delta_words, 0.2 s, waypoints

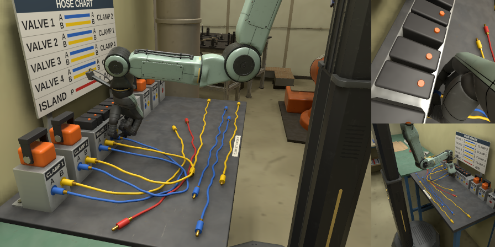R -224 417 852, -30 89 -35, 41 45 80, 0, tips 18 45 127, 24 71 131, 8 53 76, -14 52 67. Base. Camera 462, 0 39 92, 100 0 0

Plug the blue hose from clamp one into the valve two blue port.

R left 17 up 2 away 4 tipnear 1 cw 3 tipright 1t508520488i505478486m500500500r500500500 B500500500
